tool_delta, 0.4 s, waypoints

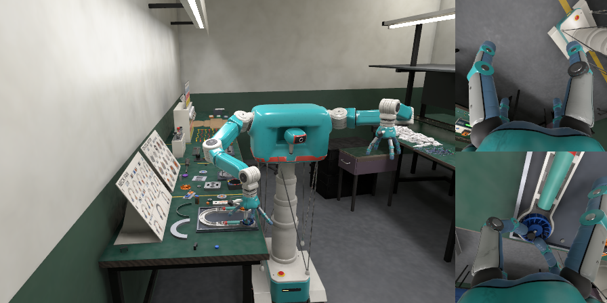R 81 689 1192, 1 100 0, 42 0 91, 19, tips 0 -17 111, 96 0 108, 0 16 111, -95 0 110. L 715 444 1371, 0 100 0, -100 0 -4, 126, tips 0 73 123, 73 0 123, 0 -73 123, -73 0 123. Base. Camera 1516, -1 30 96, 100 2 0

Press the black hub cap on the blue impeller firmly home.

R500500500500500500489t500506500i501500500m500495500r498500498 L500500500t500500500 B500500500
